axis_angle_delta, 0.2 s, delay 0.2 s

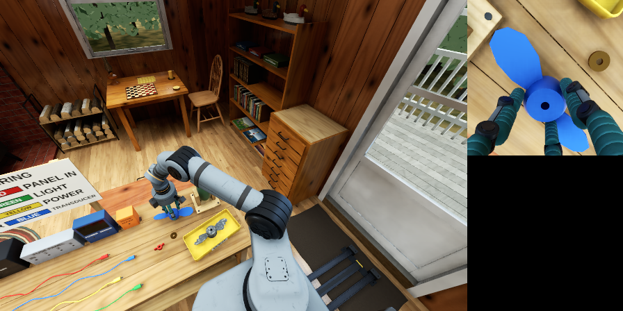R 588 200 70, 1 0 -100, -100 4 -1, 52. Camera 15 133 928, 65 -32 -69, -44 -90 0

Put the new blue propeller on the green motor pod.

position: -0.1 0.0 9.8; rotation: -0.44 0.65 0.62 0.7; gripper: 4.7
